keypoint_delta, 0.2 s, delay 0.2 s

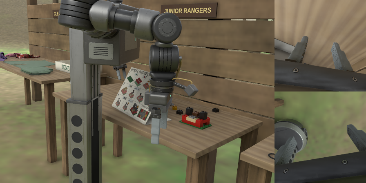R 73 288 731, 0 100 0, -26 0 -96, 110. L -105 398 2129, 23 94 -24, 65 3 76, 52. Base. Camera 541, 1 23 97, 100 -3 0

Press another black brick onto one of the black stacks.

R500500499 L575546434508486440463503511 B500500500
